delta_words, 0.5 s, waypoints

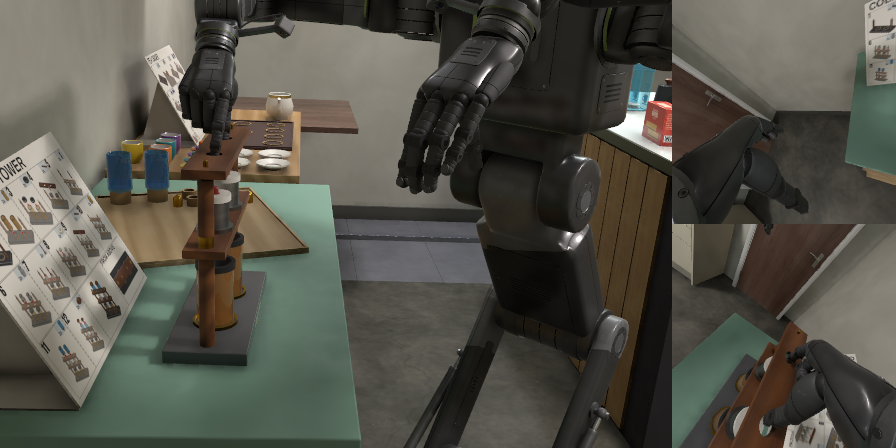R -163 242 1082, -1 100 0, 0 0 -100, 55, tips 14 0 125, 14 94 126, 6 45 63, -10 43 55, -22 42 51. L 121 184 753, 0 100 0, 69 0 72, 96, tips 15 12 123, 21 -106 124, 4 -106 125, -13 -107 122, -28 -104 102. Base. Camera 528, 1 31 95, 100 -4 0

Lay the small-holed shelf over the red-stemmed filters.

R down 7 tipaway 0 open 2t500499500i500501500m500500500r500500500l500500500 L right 0 B500500500
